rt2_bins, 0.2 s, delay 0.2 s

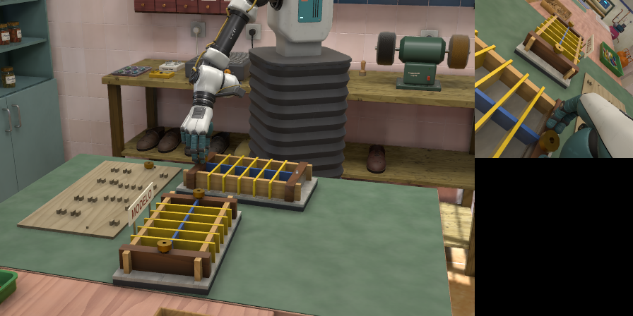R 473 -471 85, -1 0 -100, 87 -50 -1, 37, tips 15 21 125, 24 73 126, 6 73 125, -10 40 66, -22 39 60. Base. Camera 2013 -785 640, -91 25 -34, 26 97 0

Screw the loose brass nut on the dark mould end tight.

0 128 128 128 128 128 128 184 128 133 128 128 123 129 128 124 129 128 128 128 128 128 128 128 128 128
